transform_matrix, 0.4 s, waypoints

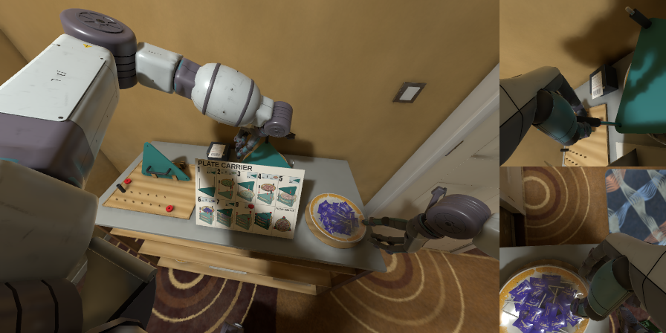R 523 -287 112, 27 65 -71, -26 -66 -70, 48, tips 21 24 153, 30 92 155, 6 93 155. L 608 277 246, -32 41 -85, -73 -68 -5, 2, tips 21 -42 153, 24 -75 155, 9 -55 79. Base. Head 22 46. Camera 118 30 709, 65 26 -72, 37 -93 0
right matrix: 0.929 -0.258 0.265 0.523 -0.370 -0.662 0.652 -0.287 0.007 -0.704 -0.710 0.112; gripper: 0.048; thumb: 0.021 0.024 0.153; index: 0.030 0.092 0.155; middle: 0.006 0.093 0.155
left matrix: 0.601 -0.732 -0.321 0.608 -0.609 -0.679 0.409 0.277 -0.517 -0.051 -0.854 0.246; gripper: 0.002; thumb: 0.021 -0.042 0.153; index: 0.024 -0.075 0.155; middle: 0.009 -0.055 0.079
base: 0.000 0.000 0.000
head: 0.384 0.798

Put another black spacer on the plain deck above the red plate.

right matrix: 0.929 -0.258 0.265 0.523 -0.370 -0.661 0.652 -0.287 0.007 -0.704 -0.710 0.112; thumb: 0.022 0.024 0.154
left matrix: 0.601 -0.732 -0.320 0.608 -0.610 -0.679 0.409 0.278 -0.517 -0.051 -0.855 0.198; gripper: 0.000; thumb: 0.023 -0.051 0.151; index: 0.025 -0.067 0.152
